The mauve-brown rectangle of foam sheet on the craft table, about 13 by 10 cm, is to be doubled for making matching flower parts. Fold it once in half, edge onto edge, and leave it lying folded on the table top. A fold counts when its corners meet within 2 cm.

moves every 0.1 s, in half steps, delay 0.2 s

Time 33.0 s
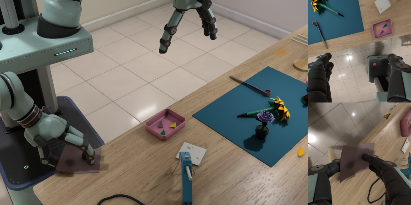C539 R447684416551586500586449500050t500455676i515515678m485539678e340578440 L526630493500600500416500445152t500592677i515409678m485409678e468543558

R509496498498498543500t500498500i500495499
R511498499498498543500t500497501i500494499
R511498499499498541500t500498501i500497499
R511498499497496541500i500499500
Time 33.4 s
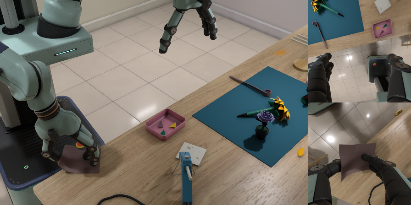C539 R448682416526597501597474500048t500456675i515513679m485539678e356576446 L526630493500600500416500445152t500592677i515409678m485409678e468543558

R511498499488486534500i500501500
R513498497480476528500
R512500495477466523500
R512500493477460516500
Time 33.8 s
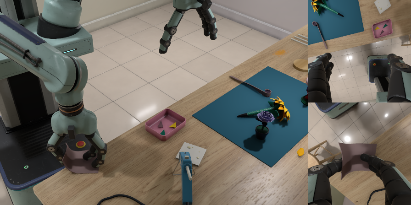C539 R450681416499600498600501505048t500453676i515511678m485538677e375582454 L526630493500600500416500445152t500592677i515409678m485409678e468543558

R511500491480456513500
R510500488480454511500
R510502488481450509500
R508502488482450505500
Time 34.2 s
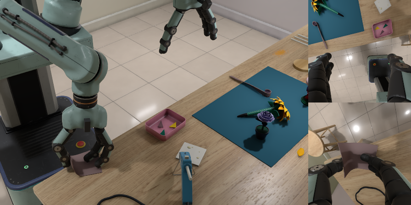C539 R452680414489598481594516531048t500453676i515511678m485537677e383581460 L526630493500600500416500445152t500592677i515409678m485409678e468543558

R506502487482452503500
R503502488482454503500e480476498
R503502490483460501500
R500502492484466500500
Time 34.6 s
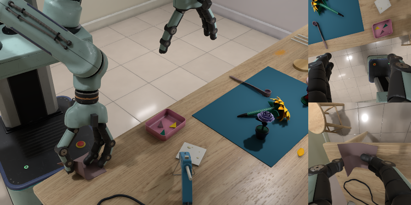C539 R454680411495593465577526559048t500453676i515511677m485537677e382577463 L526630493500600500416500445152t500592677i515409678m485409678e468543558

R500502494484472498500
R499502498486478498500
hold
R500504500498496499500
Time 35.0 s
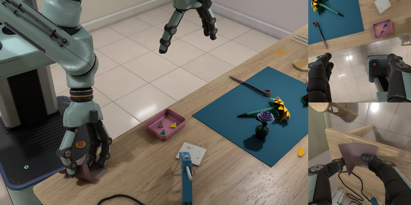C539 R455679409505588454559535573048t500453676i515511677m485537677e378572463 L526630493500600500416500445152t500592677i515409678m485409678e468543558

hold
hold
Rt500512500
Rt500513502
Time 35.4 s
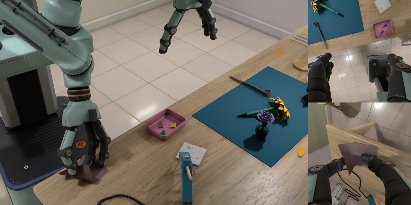C539 R455679409508587451556537575048t500453676i515511677m485537677e378570463 L526630493500600500416500445152t500592677i515409678m485409678e468543558

Rt500513502
Rt500514501
Rt500516499
Rt500516498
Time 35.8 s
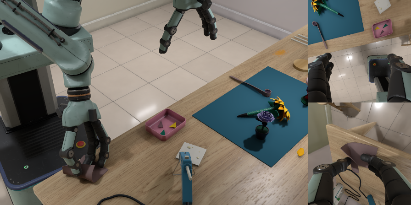C539 R455679409508587451556537575035t500467678i515511677m485537677e378570463 L526630493500600500416500445152t500592677i515409678m485409678e468543558

hold
Rt500505499
hold
hold
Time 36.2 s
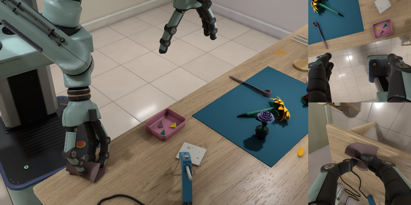C539 R455679409508587451556537575018t500483677i515511677m485537677e378570463 L526630493500600500416500445152t500592677i515409678m485409678e468543558

R501502498501502504500
R501502498502502507500
R503502497506504514500
R505500497509506519500
R507500496512508524500
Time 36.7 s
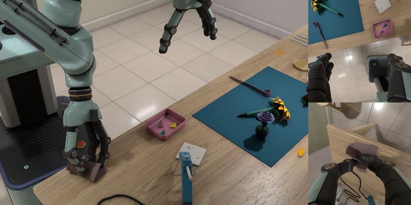C539 R455679409506587452555538574018t500484677i515512678m485537677e379571464 L526630493500600500416500445152t500592677i515409678m485409678e468543558

R507498496513508527500
R507498498513508527500
R507500498512508524500
R507500498509506521500
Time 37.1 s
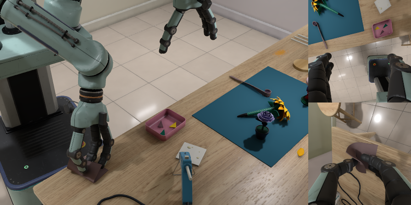C539 R456678408489591459552540575018t500484677i515512678m485537677e387580465 L526630493500600500416500445152t500592677i515409678m485409678e468543558

R506500500508506517500
R504502499507504512500
R502502501504502509500
R502502501502502507500
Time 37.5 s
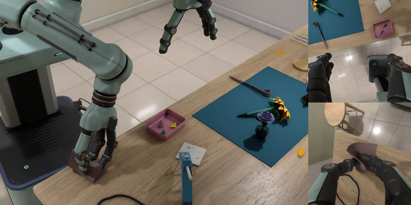C539 R457678408474591467550542576018t500484677i515512678m485537677e397594469 L526630493500600500416500445152t500592677i515409678m485409678e468543558

hold
hold
hold
Rt500519492i500508499
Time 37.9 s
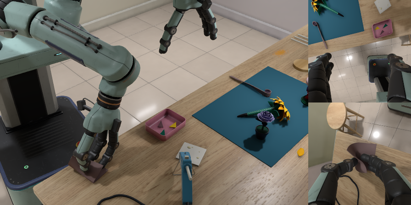C539 R457678408470590470549542576018t500484677i515512678m485536677e401601471 L526630493500600500416500445152t500592677i515409678m485409678e468543558

hold
Ri500509500
Ri500511501
Ri500512501
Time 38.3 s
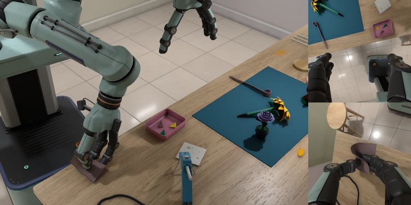C539 R457678408470590469549542576007t500497671i515517677m485536677e401601471 L526630493500600500416500445152t500592677i515409678m485409678e468543558

Ri500512501
Ri500510500
hold
hold
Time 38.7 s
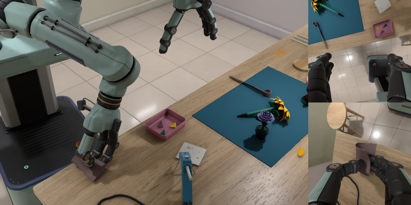C539 R457678408470590469549542576008t500502669i515530678m485536677e401601471 L526630493500600500416500445152t500592677i515409678m485409678e468543558

hold
R496500499500498494500
R496500499502496486500
R496502501510496480500
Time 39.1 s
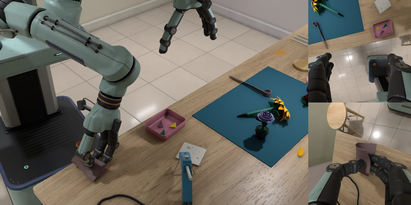C539 R457678408470590469549542576011t500502669i515536678m485536677e401601471 L526630493500600500416500445152t500592677i515409678m485409678e468543558

R498506501519496476500
R498508499527498476500
R499508498531500478500
R499508496531500478500
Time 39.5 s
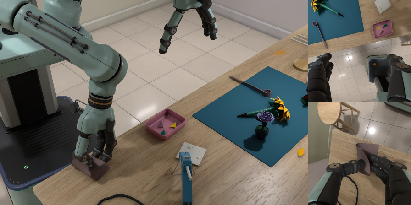C539 R457678408482595475551531580012t500503669i515536678m485538678e392591464 L526630493500600500416500445152t500592677i515409678m485409678e468543558

R497510495532500476500
R495512496532500476500
R495512495531500478500
R497510495529500479500
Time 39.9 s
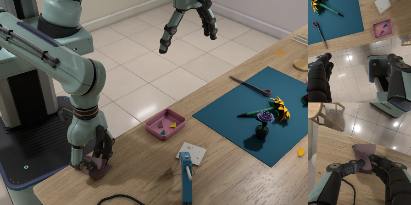C539 R457680409499600497554503584012t500503669i515536678m485538678e383593455 L526630493500600500416500445152t500592677i515409678m485409678e468543558

R497510495527500478500
R497508497522502481500
R497508497516502486500
R498504499510500493500
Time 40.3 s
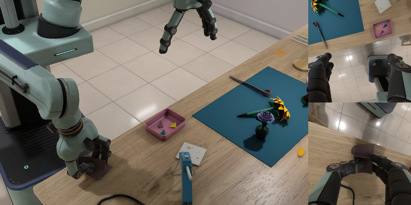C539 R457682408514597518552477582012t500503669i515536678m485538678e376599447 L526630493500600500416500445152t500592677i515409678m485409678e468543558

R500504500505500495500
R500504500502500499500
hold
hold
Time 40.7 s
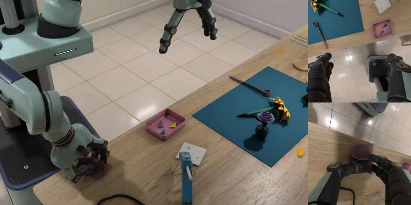C539 R457683408521594526551466579011t500504668i515537678m485538678e373603444 L526630493500600500416500445152t500592677i515409678m485409678e468543558

hold
Ri500518501m500518501
hold
Ri500518501m500518501
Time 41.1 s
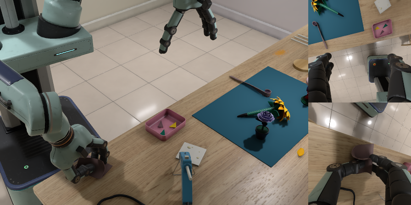C539 R457683408521594527551466579011t500504668i515537678m485539678e373604444 L526630493500600500416500445152t500592677i515409678m485409678e468543558

Ri500518499m500518499
Ri500518498m500518498
Ri500517498m500515498
Ri500512499m500511499
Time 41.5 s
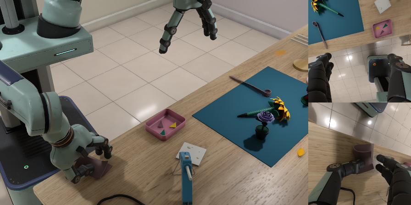C539 R457683408521594527551466579036t500504668i515561679m485563679e373604444 L526630493500600500416500445152t500592677i515409678m485409678e468543558

Ri500508500m500507500
Ri500507500m500506500
Ri500507500m500506500
Ri500507500m500506500
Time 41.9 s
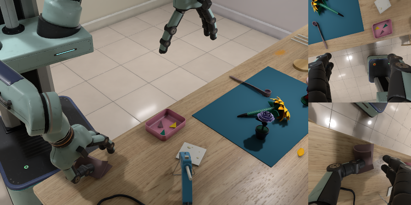C539 R457683408521594527551466579050t500504668i515577678m485577678e373604444 L526630493500600500416500445152t500592677i515409678m485409678e468543558

Ri500507499m500506499
Ri500507499m500507499 L500500500500498500500t500498500i500502500m500502500
R501502502i500507499m500507499 L497500495499490502500t500495500i500505500m500505500
R505504504i500507499m500506499 L493500490499480502500t500492500i500508500m500508500
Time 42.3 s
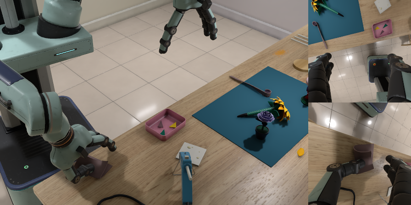C539 R457683408521594527551466579059t500504668i515586677m485585677e373604444 L526630493500600500416500445152t500592677i515409678m485409678e468543558

R509504505502504499500i500507498m500506499 L490500485499472504500t500490500i500510500m500510500
R510502507503506497500i500507497m500506498 L486500482501466504500t500490500i500510500m500510500
R514502508503506497500i500507497m500506498 L485500479501458504500t500491500i500510500m500510500
R516502509504508495500i500506498m500506498 L484500475498454506500t500493500i500510500m500510500
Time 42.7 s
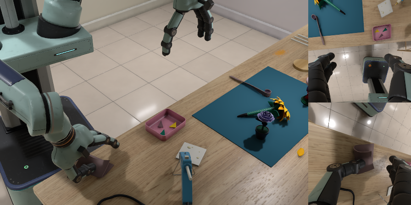C539 R458684408523594527552465578067t500505667i515595675m485594676e374604444 L524630491498600499427498432139t500582677i515420678m485420678e468543557

R520502510504510495500t500498501i500505498m500506498 L484500475498450506500t500494500i500511500m500511500
R522502510504510495500i500503499m500505498 L480500474500448506500t500494500i500511500m500511500
R527502514504508495500 L480500474500448506500t500494500i500511500m500511500
R529502516504510495500 L482500474498448508500t500493500i500511500m500511500
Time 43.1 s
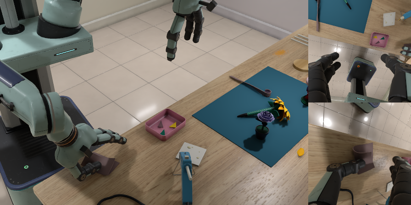C539 R462684410527592528556461573075t500504667i515602673m485601673e373604444 L521630485494600498455495411117t500572677i515433678m485433678e467544553

R533500517504512495500 L482500474498450506500t500492500i500511500m500511500
R533500517504512493500 L482500476498452506500t500491500i500511500m500511500
R533502517504510493500 L482508476498452506500t500491500i500512500m500512500
R533502515504510493500 L486520477500454506500t500491500i500512500m500512500
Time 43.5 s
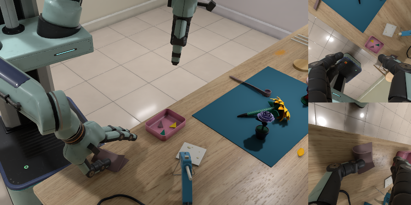C539 R468684414533590528560457568077t500503668i515603672m485603672e374604444 L517630479491599494492494401095t500563677i515446678m485446678e465545549

R534500518504510495500 L484536477500454506500t500491500i500512500m500512500
R531500515504510495500 L484548477498454506500t500491500i500512500m500512500
R527500514502508494500e499506498 L483558479498454506500t500491500i500512500m500512500
R525502513502508494500 L483564479498456506500t500490500i500512500m500512500
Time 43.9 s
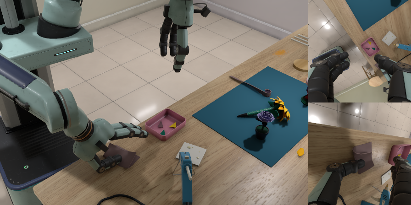C539 R475684418539588529563452562077t500503668i515603672m485603672e375605445 L513635474489599491527494404070t500552677i515460678m485460678e464546546

R522502510501506496500 L483568479499458504500t500489500i500511500m500511500
R516500509501504496500 L486564482499462504500t500489500
R514500508501504498500 L490558485499468504500t500489500i500506500m500506500
R509502505 L491550487499472502500t500489500i500505500m500505500
